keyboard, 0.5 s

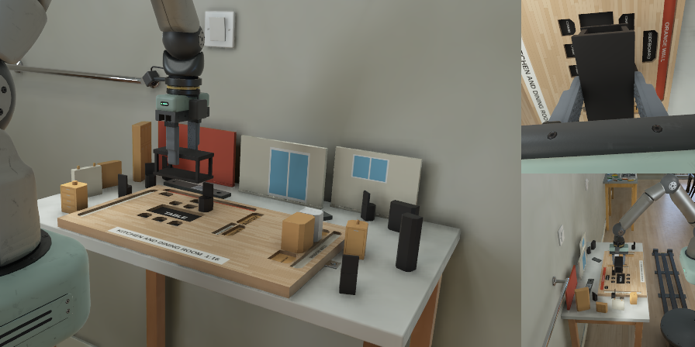R -141 225 975, 1 100 0, 48 0 88, 51. Base. Camera 360, 1 25 97, 100 -5 0

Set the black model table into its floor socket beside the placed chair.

> a12 f60 s7 x11
